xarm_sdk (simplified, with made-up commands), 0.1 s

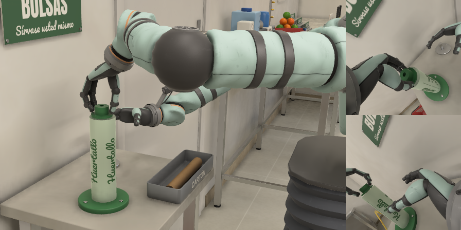R 615 64 158, -18 98 1, 98 18 -1, 76, tips 12 -5 105, 18 83 105, 4 84 105. L 585 195 233, -1 0 -100, -100 7 1, 34, tips 13 -16 105, 18 -63 105, 3 -63 105. Base. Camera 75 1046 519, 36 -89 -29, -92 -38 2
right.set_servo_cartesian([614.7, 63.9, 157.5, -41.4, -89.4, -38.0])
right.set_gripper_position(803)
right.move_thumb(12.5, -5.2, 104.7)
right.move_index(17.9, 83.3, 105.4)
right.move_middle(3.8, 83.6, 105.4)
left.set_servo_cartesian([584.6, 194.8, 232.9, 179.5, 0.0, -94.3])
left.set_gripper_position(361)
left.move_thumb(12.8, -15.8, 104.6)
left.move_index(17.8, -62.6, 105.0)
left.move_middle(3.2, -62.6, 105.0)
base.move(0.0, 0.0, 0.0)

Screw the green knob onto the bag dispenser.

right.set_servo_cartesian([614.9, 63.6, 157.4, -44.2, -89.5, -35.3])
right.set_gripper_position(805)
right.move_thumb(12.6, -6.0, 104.5)
right.move_index(17.8, 83.3, 105.4)
right.move_middle(3.8, 83.8, 105.4)
left.set_servo_cartesian([585.2, 194.8, 234.1, 179.9, 0.1, -74.3])
left.set_gripper_position(285)
left.move_thumb(12.8, -21.8, 104.6)
left.move_index(17.8, -63.6, 105.0)
left.move_middle(3.2, -57.6, 105.0)
base.move(0.1, -0.1, 0.0)
